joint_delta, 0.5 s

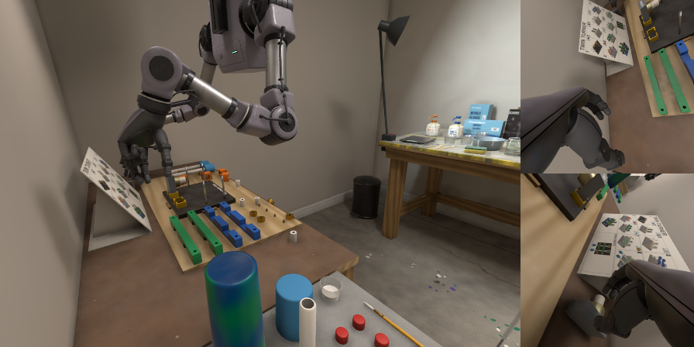R joints 1 35 76 76 -53 -106, 465 -451 98, 45 -15 -88, 33 94 0, 39, tips 15 20 124, 23 74 125, 5 74 125, -11 40 66, -27 37 60. L joints 9 20 119 31 -103 -49, 450 342 298, 4 38 -93, -52 80 30, 65, tips 15 -7 125, 24 -86 125, 5 -87 125, -11 -40 66, -27 -37 60. Torso joints 796. Base. Camera 519 912 466, -48 -81 -32, -85 53 -5

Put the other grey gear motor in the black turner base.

R517477440511525441501t500499500i500499501m500500500r500501500l500500501 L500500500500500500501t500500500i500500500m500499500r500500499l500500500 B500500500
